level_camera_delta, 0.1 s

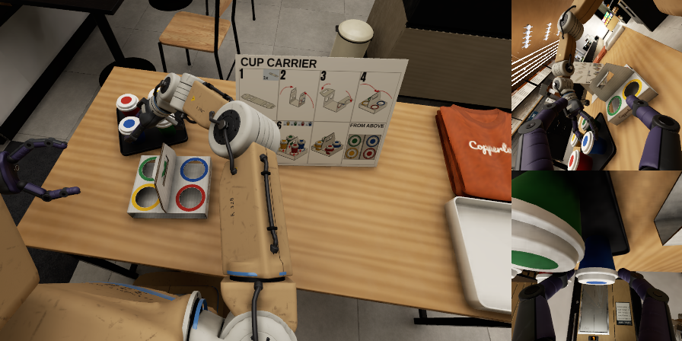R -331 610 484, -71 69 11, -16 -1 -99, 66, tips 0 -43 146, 0 40 146. L -393 507 283, 97 13 19, 1 80 -60, 89, tips 0 53 146, 0 -52 146. Base. Camera 678, 3 87 49, 100 -3 0

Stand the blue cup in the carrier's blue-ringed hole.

R493506501500500500505t500498500i500503500 L500500500500500500501t500500500i500500500 B500500500
